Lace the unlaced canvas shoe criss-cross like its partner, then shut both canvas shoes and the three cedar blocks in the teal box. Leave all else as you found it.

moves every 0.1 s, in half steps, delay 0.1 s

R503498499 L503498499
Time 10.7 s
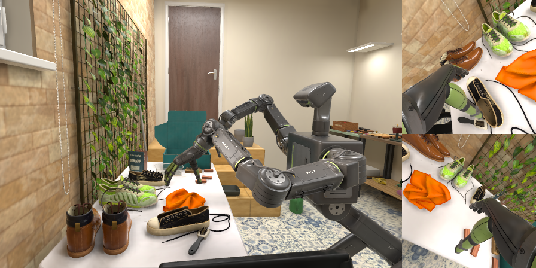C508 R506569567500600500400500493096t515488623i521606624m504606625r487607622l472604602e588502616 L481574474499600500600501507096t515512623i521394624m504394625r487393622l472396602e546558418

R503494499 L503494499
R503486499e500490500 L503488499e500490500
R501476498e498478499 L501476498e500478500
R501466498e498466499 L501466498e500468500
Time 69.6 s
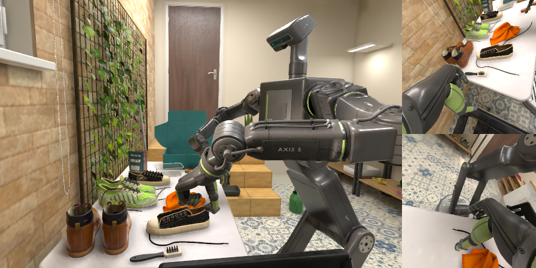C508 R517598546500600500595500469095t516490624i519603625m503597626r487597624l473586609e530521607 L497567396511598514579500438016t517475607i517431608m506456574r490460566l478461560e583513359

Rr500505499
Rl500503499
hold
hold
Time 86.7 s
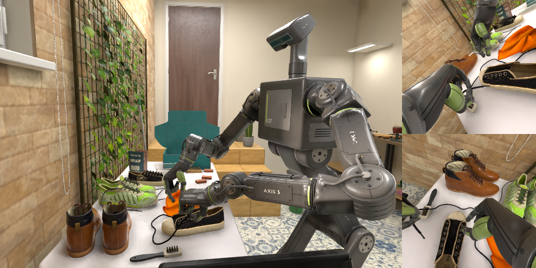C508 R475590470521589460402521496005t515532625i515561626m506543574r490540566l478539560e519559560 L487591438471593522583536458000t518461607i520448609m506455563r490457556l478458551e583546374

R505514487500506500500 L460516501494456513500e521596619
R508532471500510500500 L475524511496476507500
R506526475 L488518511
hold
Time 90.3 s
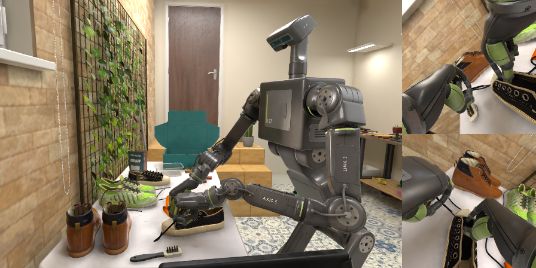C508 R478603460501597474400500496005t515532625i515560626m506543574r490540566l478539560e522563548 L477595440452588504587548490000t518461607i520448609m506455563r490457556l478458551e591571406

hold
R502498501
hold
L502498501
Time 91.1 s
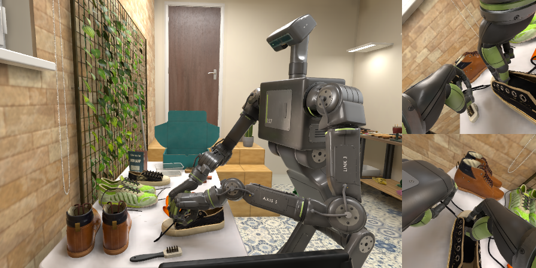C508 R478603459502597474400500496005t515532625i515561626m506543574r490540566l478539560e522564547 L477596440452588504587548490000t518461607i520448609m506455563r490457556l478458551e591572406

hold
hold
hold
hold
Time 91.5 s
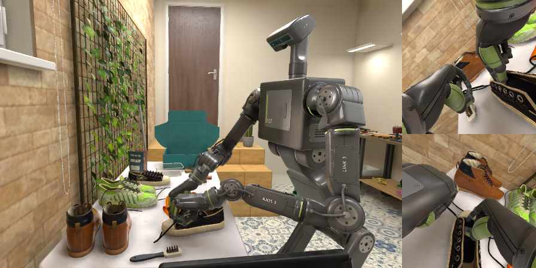C508 R478603459502597474400500496005t515532625i515561626m506543574r490540566l478539560e522564547 L476596441452588504587548490000t518461607i520448609m506455563r490457556l478458551e591572407

L502500505
L502502507
L502502507
L502502507
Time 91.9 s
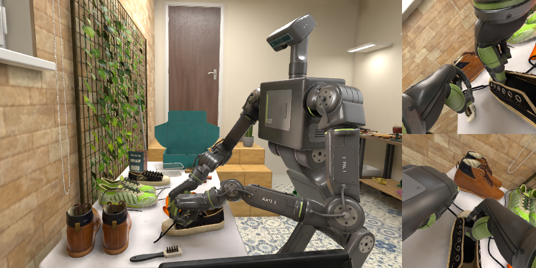C508 R478603459502597474400500496005t515532625i515561626m506543574r490540566l478539560e522564547 L477597442452588504587548490000t518461607i520448609m506455563r490457556l478458551e591572408

L503502510
L504502512499496502500
L509504511504486506500
L514506509509476510500e533520570
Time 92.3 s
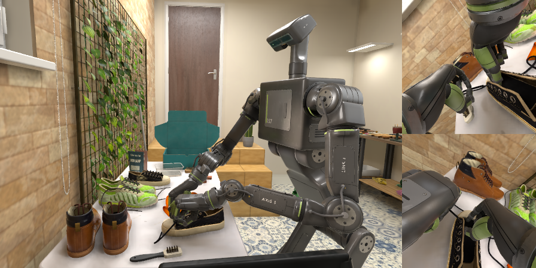C508 R478603459502597474400500496005t515532625i515561626m506543574r490540566l478539560e522564547 L477598443452588504587548491000t518461607i520448609m506455563r490457556l478458551e592573410

L516506508509472510500e534516573
L514506509510474508500e527510564
L507510515513486506500e514506539
L501514517514496503500e504502514
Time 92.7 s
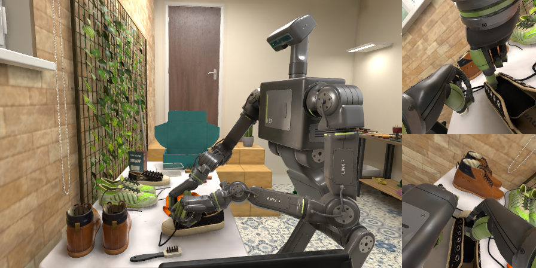C508 R478602459501597474400500496005t515532625i515561626m506543574r490540566l478539560e522563547 L479599445446584501584553511000t518461607i520448609m506455563r490457556l478458551e599576425

L499512516512500502500e498500506
L498512518512500502500
L500514519514502503500
R502498501 L501512517512502502500
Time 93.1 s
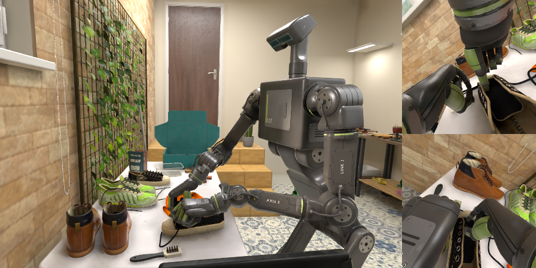C508 R478603459502597474400500496005t515532625i515561626m506543574r490540566l478539560e522563547 L479602449445583508583553518000t518461607i520448609m506455563r490457556l478458551e599577428

L501506509508500501500
hold
hold
hold
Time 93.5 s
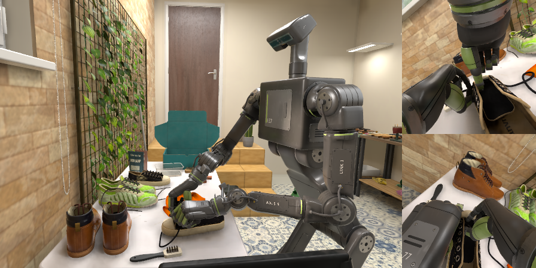C508 R478603459502597474400500496005t515532625i515561626m506543574r490540566l478539560e522563547 L479604451444582514582553521000t518461607i520448609m506455563r490457556l478458551e599577429

hold
hold
hold
R504496501
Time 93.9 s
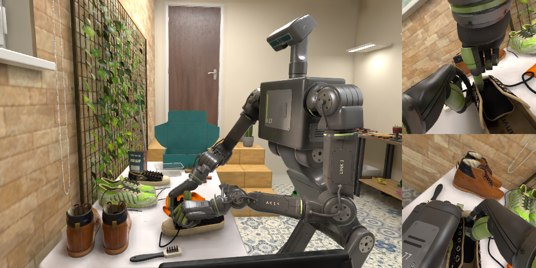C508 R478603459502597474400500496005t515532625i515561626m506543574r490540566l478539560e522563547 L479604451444582514583553521000t518461607i520448609m506455563r490457556l478458551e599577429

R505492504t500506500i501494500
hold
Rt500506500i501493500
Rt500506500i500494500m500500501
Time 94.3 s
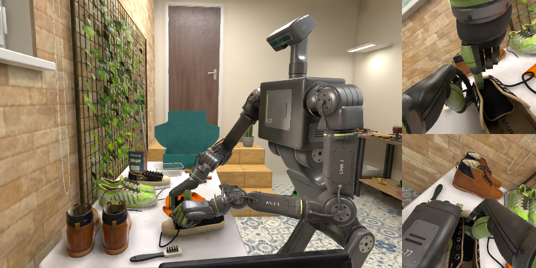C508 R479602459501597474400500496000t515536625i516557626m506543574r490540566l478539560e522563547 L479604451444582514583553521000t518461607i520448609m506455563r490457556l478458551e599577429

Rt501506500i501493499
Rt500508499i501492498
Rt500508499
Rt501506498i501494498
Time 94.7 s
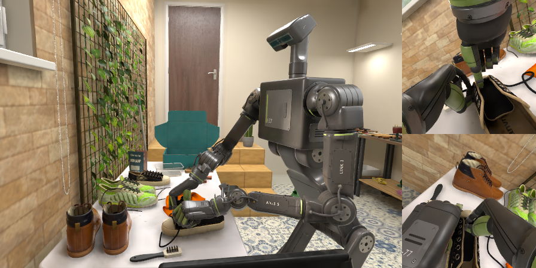C508 R479602459502597474400500496000t515539626i516554626m506543575r490540566l478539560e522563547 L479604451444582514583552521000t518461607i520448609m506455563r490457556l478458551e599577429

Rt501511496i502489496m500500498r500500499l500500499
Rt502517494i503483494m500500497r500500497l501500497
Rt501517494i502485495m500500497
R503498499t501513496i502490497m500500497r500500497
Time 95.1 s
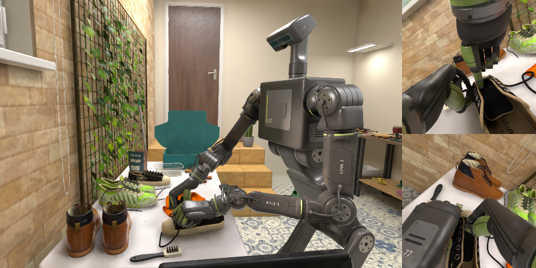C508 R479602459501597474400500496000t515538626i517552626m506543573r490540565l478539558e522563547 L479604451444582514583552521000t518461607i520448609m506455563r490457556l478458551e599577429

Ri502490497m500500497r500500497l501500498
R503498499m500500497l500500498
Rm500500497r500500497l500500498
Rm500500497r500501498l500501498
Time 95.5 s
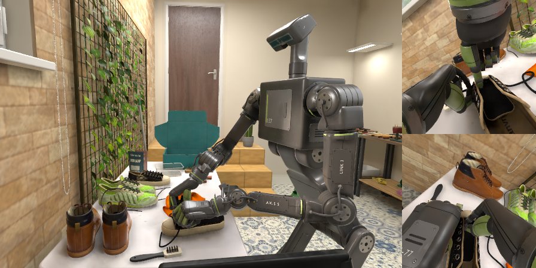C508 R479602459502597474400500496000t515538626i517553626m507543569r490540561l479539555e522563547 L479604451444582514583552521000t518461607i520448609m506455563r490457556l478458551e599577429

hold
Rm500501498l500501499 Lt500494496i500506495m500500501r500500501l500500501
Rm500501499r500501499 Lt500499497i499500497m500501505r500501502
Lt500504499i499493499m500500507r500502505l501501504
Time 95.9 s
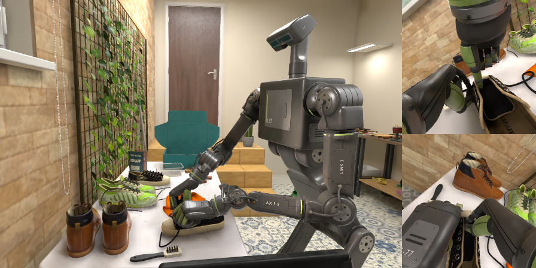C508 R479602459502597474400500496000t515538626i517553626m507544566r490540559l479540554e522563547 L479604451444582514583552521000t517461607i519448609m506455563r490457556l478458551e599577429

Rr500501499 Lt500506500i499491500m500501509r500503508l501502505
Lt500507501i499490501r500502507
Rm500500499r500501499l500501499 Lt500504500i499495500
Li500499500m500500502r500500502l500500502
